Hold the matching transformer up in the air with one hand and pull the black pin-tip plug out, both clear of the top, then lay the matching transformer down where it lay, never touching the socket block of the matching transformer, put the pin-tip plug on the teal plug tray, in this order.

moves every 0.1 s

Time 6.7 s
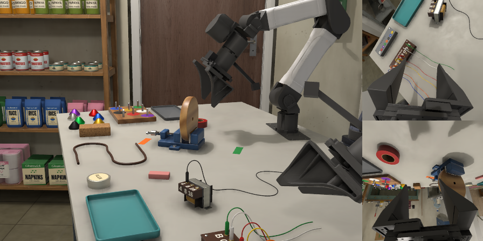C513 R522556545436575485530507405075 L547558393431572509559548565075

hold
R505502493
R513505483500499499500
R520507470500498498500
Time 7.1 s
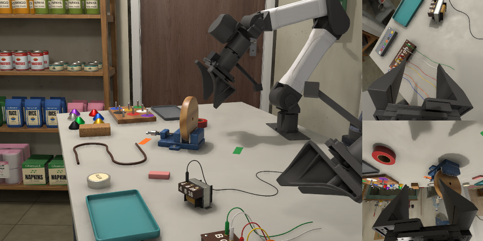C513 R524556540436575484531507405075 L547558393431572509559548565075

R525508462500497498500
R524505454500496500500
R519501450499496502500
R515500447498496502500
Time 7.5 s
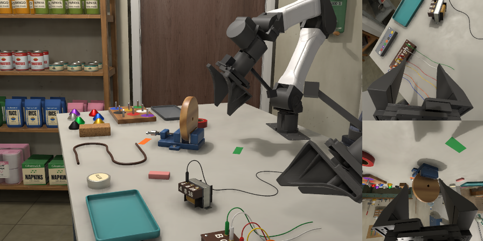C513 R533558521436574480536506407075 L547558393431572509559548565075

R511501444498496501500
R508499439497495502500
R505499438497495502500
R503499440497495502500
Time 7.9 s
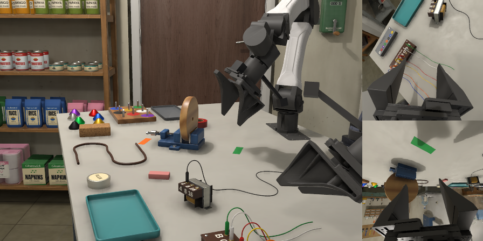C513 R537559499438574474542504410075 L547558393431572509559548565075

R500500441497495501500
R499499442498495501500
R499498442498495501500
R498499439498494501500
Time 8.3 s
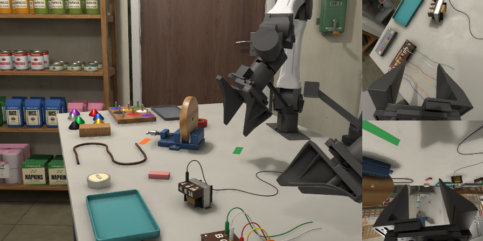C513 R538560481440574469548503413075 L547558393431572509559548565075

R497501438498493500500
R493503438498494500500
R488504439498494500500
R482507444499494500500
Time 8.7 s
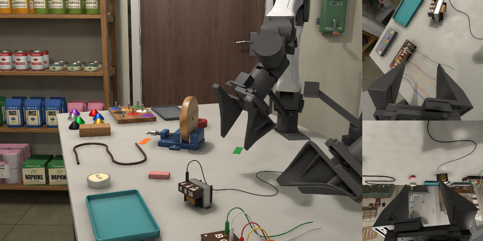C513 R534561456442573463555501417075 L547558393431572509559548565075

R477510449500495499500
R475514453500495499500
R472518457501496499500
R474520466501497499500
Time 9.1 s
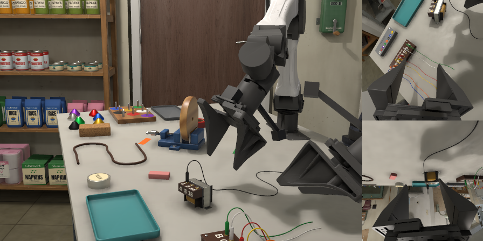C513 R525566438444572459560500420075 L547558393431572509559548565075

R478519474500498500500
R486515485500499500500
hold
R496505495
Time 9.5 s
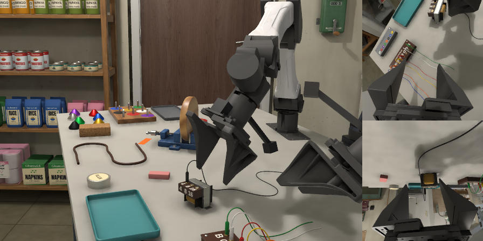C513 R521569433444572459560501420075 L547558393431572509559548565075

hold
hold
R496502492497500499500
R493503484492502498497
R489504478490503497500
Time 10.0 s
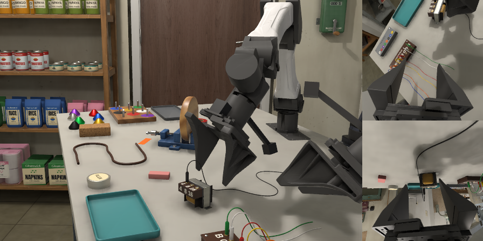C513 R520570432445572458560499420075 L547558393431572509559548565075

R487506477491502498500
R486508480494501499500
R487510485
R490508490498500500500
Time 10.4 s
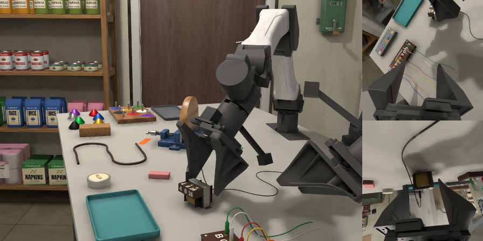C513 R516572425445569453558491419072 L547558393431572509559548565075

R493505493
R496503495
hold
R497503496499499499460
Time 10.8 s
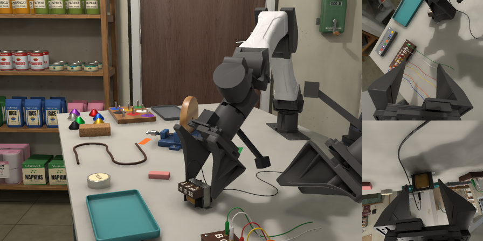C513 R515573425445569453558491419072 L547558393431572509559548565075

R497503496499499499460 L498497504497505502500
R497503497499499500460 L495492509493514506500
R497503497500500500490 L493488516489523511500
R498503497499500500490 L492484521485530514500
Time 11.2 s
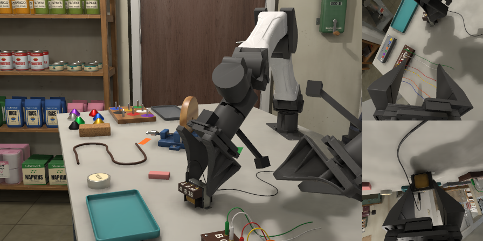C513 R515573424445569452558490419049 L547557397429569515565555552075

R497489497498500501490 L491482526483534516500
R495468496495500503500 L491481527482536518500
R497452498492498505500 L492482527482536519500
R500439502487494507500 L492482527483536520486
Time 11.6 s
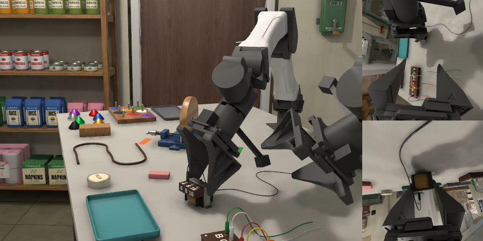C513 R515572425446569453559491419049 L544551407428560534566575507075

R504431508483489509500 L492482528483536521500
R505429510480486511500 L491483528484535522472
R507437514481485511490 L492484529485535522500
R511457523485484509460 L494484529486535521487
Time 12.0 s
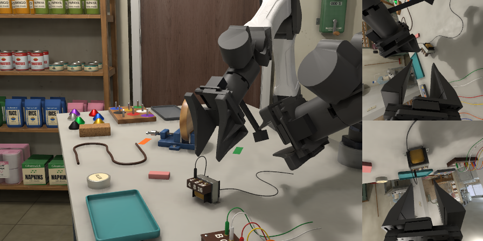C513 R519554431450556434572484432041 L542546419434551555537586464047

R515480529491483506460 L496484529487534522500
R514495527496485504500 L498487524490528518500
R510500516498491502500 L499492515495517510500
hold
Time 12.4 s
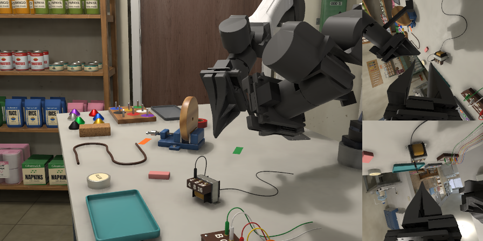C513 R523549440460547422583484447000 L540542427445547569501583445034

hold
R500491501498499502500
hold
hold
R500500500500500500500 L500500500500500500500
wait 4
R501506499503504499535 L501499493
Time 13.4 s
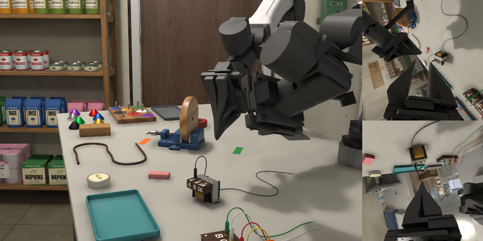C513 R523550440460548422584484448000 L540542427445547569501583445034

R503513497506508497540 L503498484
R503519495509511495540 L503498478501501500500
R503522493510512495540 L502498476
R503524492511513495500 L501498480501500501500
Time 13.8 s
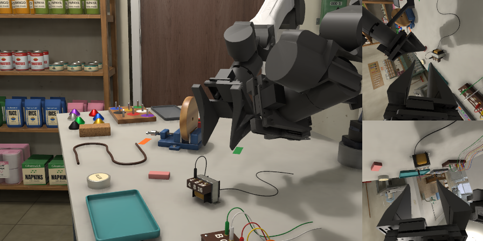C513 R524556439454557432576486436074 L542543420446547569501583444034

R503525492511514495500 L500497484
R502523493509512496500 L500496491
R499521494507509497500
R495516493504506499500 L499497499
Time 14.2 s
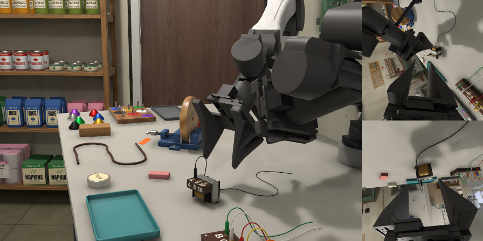C513 R525564436448566446565490424074 L542542416445547569501583444034

R492510492
R494506494
R498504497500501500500
hold
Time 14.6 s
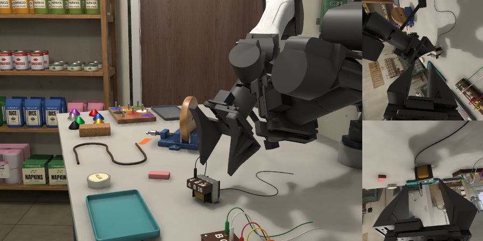C513 R523565434446566448563490423074 L542542416445547569501583444034

hold
R498511496502500498500
R496516493503499497497
R494517489
R490514489
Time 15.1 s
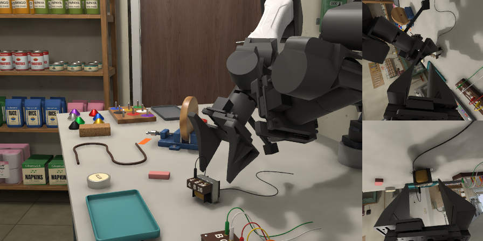C513 R522569432448568449563491423071 L542542416445547569501583444034

R489512490
R490512492
R494510495501499500500
hold
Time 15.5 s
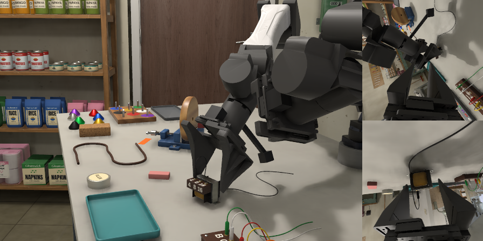C513 R519572429448568449563491423071 L542542416445547569501583444034

hold
R499504498500499499500
hold
R498504499500499499460
R498504499500499500460
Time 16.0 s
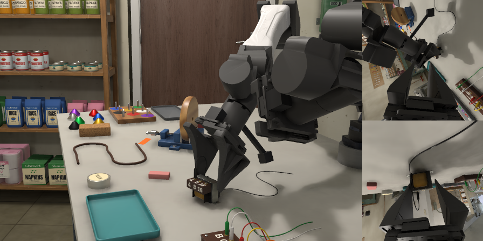C513 R519572429448568449563491423048 L542542416445547569501583444034

R498504499500499500460
R499504498500499499490
R500504498500499499490
R499504498500499500490
R499500499
R497480500497499501500
R496457502493498503500 L498497500501501501497
R499441509488492506500 L496495506499506506500
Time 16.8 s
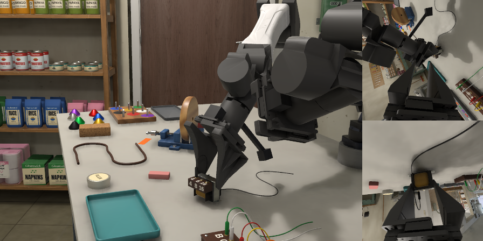C513 R519570431449569448565490425049 L542542416445546570500583445031

R503430514482486510500 L494493513497512511495
R508428518478481512500 L493491522495519517500
R511430519476478513500 L492489528494524521496
R514437525477477513500 L492487532493527522500
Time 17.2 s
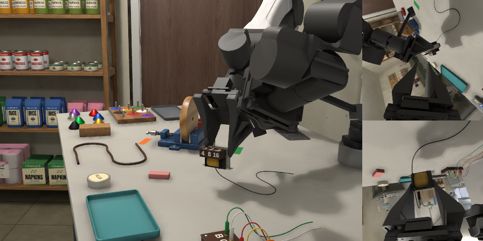C513 R525557443462557427582485445049 L540540425455541579468576443023

R516444529478476513500 L493486534493527521497
R518452532480475512500 L495486535494527521500
R519456533480475513500 L497488535494528521500
R519458533480475513500 L496491534493528522500
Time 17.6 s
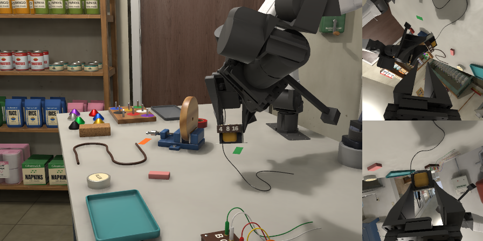C513 R534551459485543411596484476049 L538535438474540588430555455020

R518458531480476513500 L496493533492528521500
R515462524482479512500 L496494534492527521500
R512467517485483510500 L496494535492527521500
R506472507488489509500 L497495535492526520500
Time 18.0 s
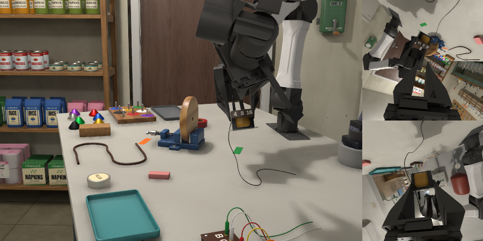C513 R540547470505532406599486500049 L536532452494544589406527481020

L496498532493522517500
R499477497 L498504526495515510500
L499509519497508504500
L500509511
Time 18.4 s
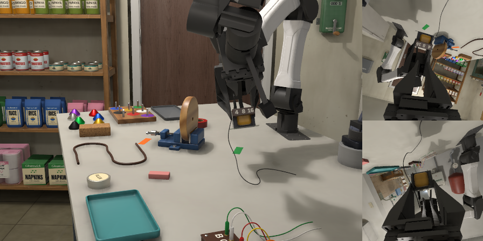C513 R540546470506532405599486501049 L535533461504549587401514497020

L498505505
hold
hold
L498510509502501499500
L498515518506502500500
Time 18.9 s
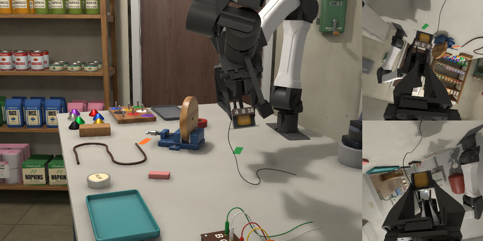C513 R540546470506532405599486501049 L535534462504548588401513497020

L499518522507502500500
L500517521506502499500
L500513518503501500500
L500513517
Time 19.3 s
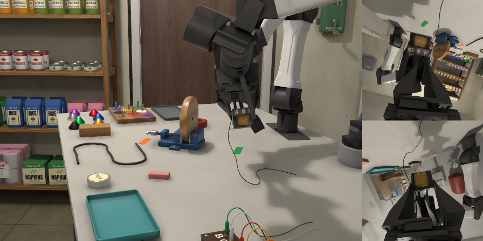C513 R540546470506532405599486501049 L534539469505542591401511500020

L501513514
L501512512500500499500
L501509508
hold
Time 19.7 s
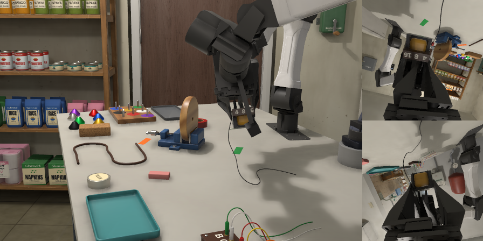C513 R540546470506532405599486501049 L534541474505541591401510501020

hold
hold
L501504500499500499480
L503502500500500500500
L503502500
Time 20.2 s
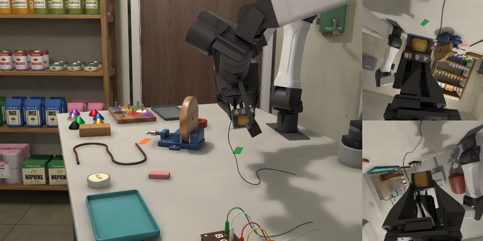C513 R540546470506532405599486501049 L534541474506540591401511501005

R499479496493497507500 L502501500500500501500
R501488497495498504500 L501493504502501503500
R502497499499498500500 L501484507505503505500
R504504501501499497500 L500477510508504507500
R507510503503498495500 L500470512510505509500
R508513505504499494500 L499466513511506510500
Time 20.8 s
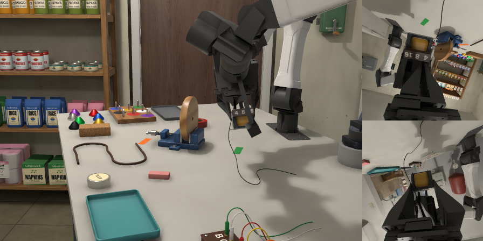C513 R541547471506533406599485501049 L534541475505539592400510502005

R511516505505498493500 L500463513512507511500
R510518506506499492500 L499461513513507512500
R510517506506499492500 L499463512
L499472508507504509500
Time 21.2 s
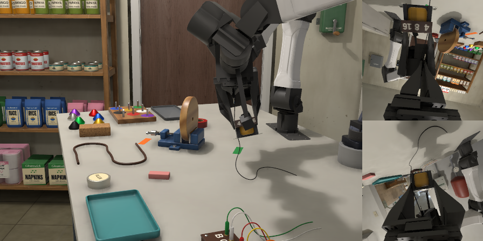C513 R543553473509540409597477500049 L534534478507532594400502507005

R504498500
hold
hold
hold
hold
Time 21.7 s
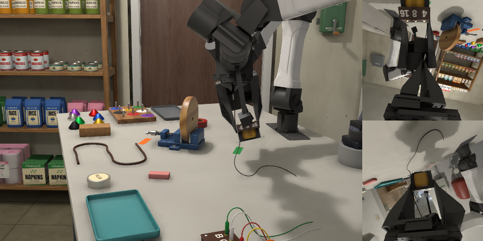C513 R544555474510541410597475499049 L534533478508531595400501508005

R494483488495501504500 L490484490500495507500
R489479481494503505500 L479479477497489511500
R483477473494506506500 L469474467494483514500
R478475466495509506500 L464473461493481515500
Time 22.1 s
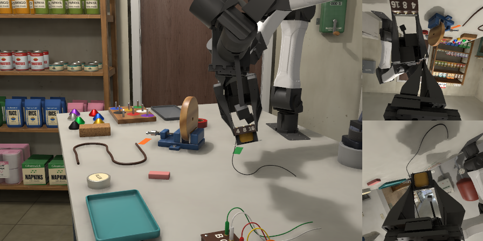C513 R542556470504545411596475491049 L526528469490537592401490493005

R473475457496513506500 L463477459492480513500
R470475450496516505500 L464482459491480510500
R470477447498518505500 L464490462490481507500
R471477446499519504500 L463496462490483504500
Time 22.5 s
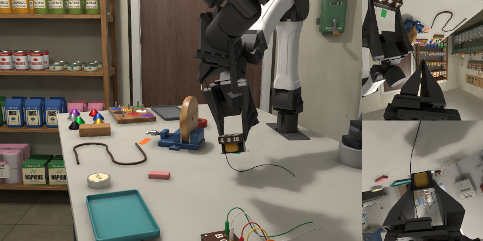C513 R533558457483553417591477466049 L512525454463546581407477470005

R471477445499520503500 L463502462490484502500
R471478447499519503500 L465510464490485500500
R471481448499519503500 L467516466489486498500
R473484450499518503500 L467521468489487496500
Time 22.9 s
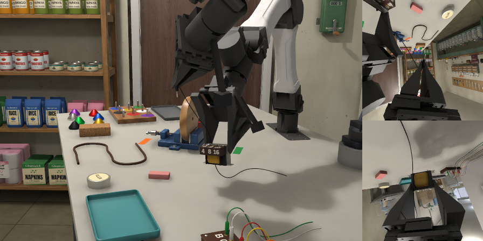C513 R524559442463561430579482442049 L499528441449555566414472457005

R475486453499518503500 L469525468490488495500
R476487456499517503500 L471530468490489494500
R478489459498515504500 L472533470490490494500
R479492462497514504500 L472536472489491493500
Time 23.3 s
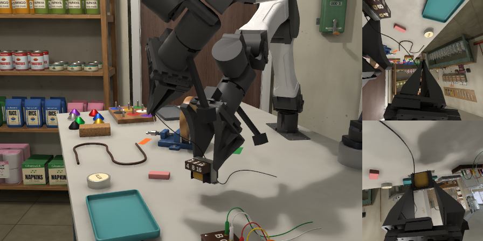C513 R517564430450567445565488425049 L489539430445566551419472448005

R483495468497512504500 L475539472490492492500
R485497474496509504500 L478541472490493492500
R490497481495505504500 L482543473491494492500
R493498486494503504500 L483544475491494492500
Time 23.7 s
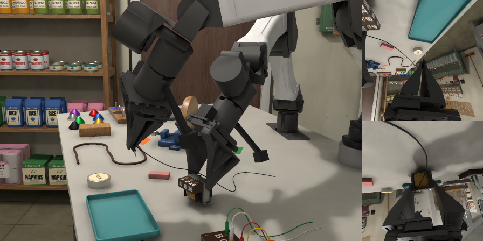C513 R515571425446569453559491420049 L481554420447576538421474444005

R495497490495502503500 L484543475491494493500
R497498492496502503500 L486540476491495494500
R499504496499501501500 L489533478493496495500
R501511499500501500500 L492527480494496496500
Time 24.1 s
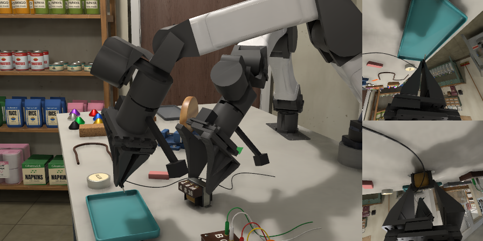C513 R515572425446569453558491419049 L476567413451583528423474441005

R501512499501501500500 L495521484495497497500
L496516488496498498500
L495510492
hold
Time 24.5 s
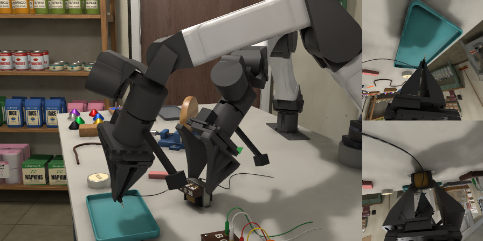C513 R515572425446569453558491419049 L476572410453585524424475440005

hold
L495502496
R501512500501501500521
hold
hold
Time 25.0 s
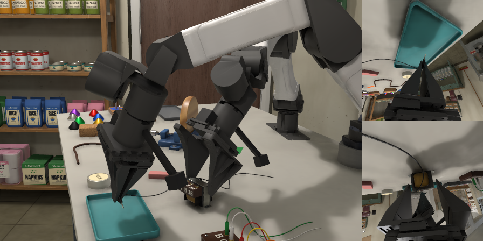C513 R515573425445569452558490419070 L476572410453585524424475440005

hold
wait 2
R502509501
R506495505500501501500
R510482510499501501500
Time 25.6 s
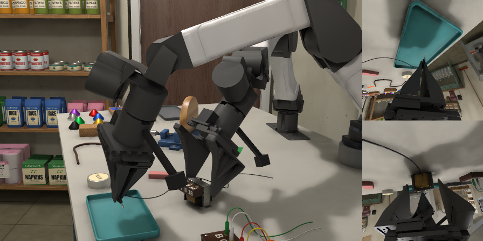C513 R516573425445569453558491419070 L476572410453585524424475440005

R516473516499501501500
R517468520499501500500 L496504496
R517465523 L497510496499500500500
R515466525 L499517496499500499500
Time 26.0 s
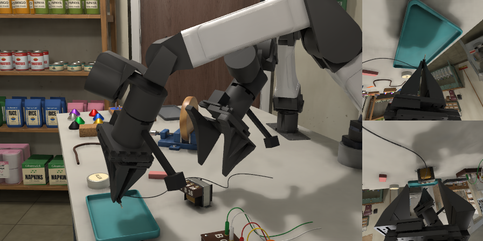C513 R522563433446570453558491419070 L476573410453585524424475440005

R515469528 L500521496500500498500
R515475530 L500522496
R514482530 L500521496
R512487525 L501520496
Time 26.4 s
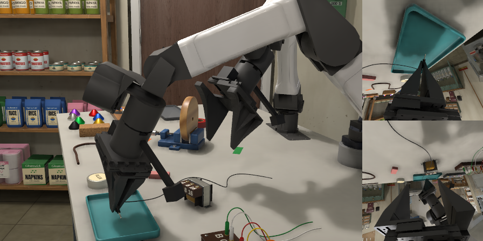C513 R526555443446569453558490419070 L475577409453585524424475440005

R508492517 L501516496500501499500
hold
hold
hold
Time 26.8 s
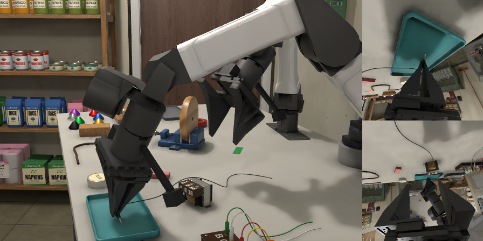C513 R527554445446569453558491419070 L475578409453585524424475440005

L500503499500501500510
R502496504 L499498499500501500512
L500497499
L500495499501501500505
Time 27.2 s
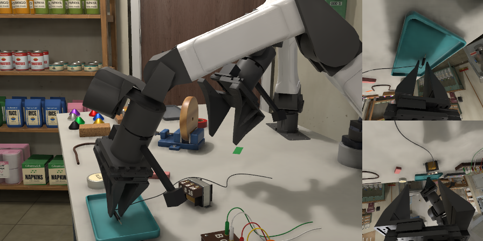C513 R527554445446570453558491419070 L476578408454585524423475441022

R502496504 L500486499501501502500
L503475498500501503500
L505465497
L507460496500501503513
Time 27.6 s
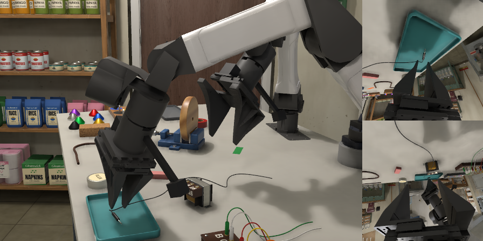C513 R527554445446570453558491419070 L478572408454585524423475441032

L507458495
L507455494500500503513
L508450494
L509449494501501503512
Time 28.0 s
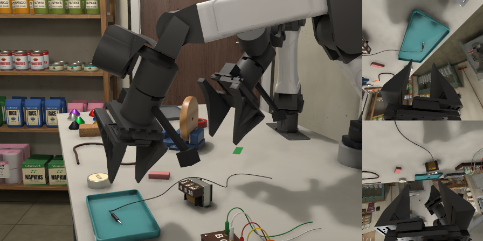C513 R527554445446570453558491419070 L481559406453585524424475440058

L508452494
L507460495
L505472497
L503482499
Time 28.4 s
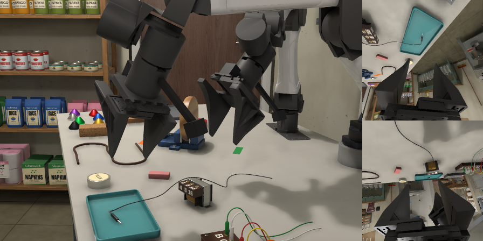C513 R527554445446570453558491419070 L483550405453585525424475440060

hold
hold
hold
hold
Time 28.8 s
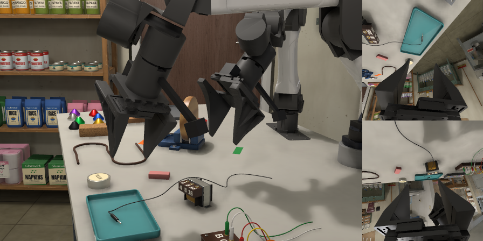C513 R527554445446570453558491419070 L483550405453585525424475440060

hold
hold
hold
hold
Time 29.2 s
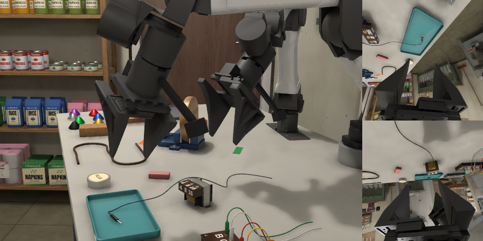C513 R527554445446570453558491419070 L483550405453585525424475440060

hold
hold
hold
hold
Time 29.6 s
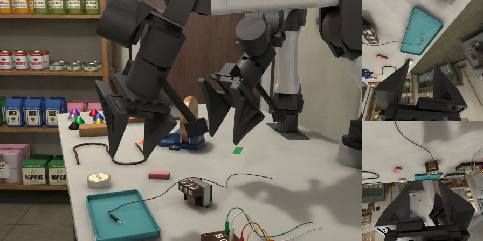C513 R527554445446570453558491419070 L483550405453585525424475440060

hold
hold
hold
hold
